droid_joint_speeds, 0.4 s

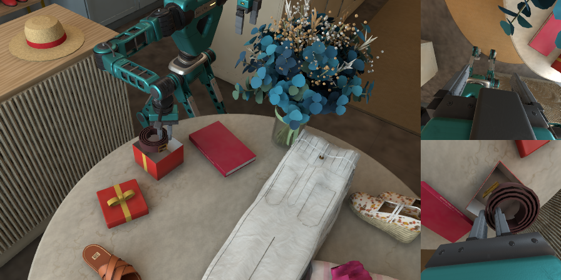R joints 105 92 -101 89 -91 94 45, 351 -567 916, 0 -1 -100, -74 -67 0, 21. L joints 123 4 -83 85 -58 101 -94, 342 -60 1128, 0 0 -100, 0 -100 0, 94. Torso joints 136. Camera 964 -1194 1800, -39 58 -72, 81 59 4

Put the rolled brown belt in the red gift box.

[-0.10, -0.08, -0.03, -0.10, 0.03, -0.13, 0.55, 0.88, 0.00, 0.00, 0.00, 0.00, 0.00, 0.00, 0.00, 0.00, 0.000]
